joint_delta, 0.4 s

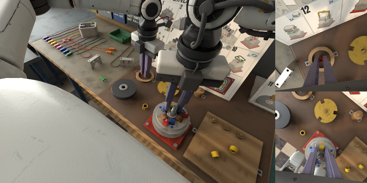R joints 114 -2 -98 92 -66 81 -118, 351 87 945, 0 0 -100, 48 -88 0, 23. L joints 111 50 -116 96 102 -79 30, 485 280 872, 0 0 -100, -22 -97 0, 13. Torso joints 289. Base. Camera 130 47 1253, 50 39 -77, 61 -79 0

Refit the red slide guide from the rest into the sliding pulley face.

R524501509488525514489491 L504500502500503495499496 T499 B500500500
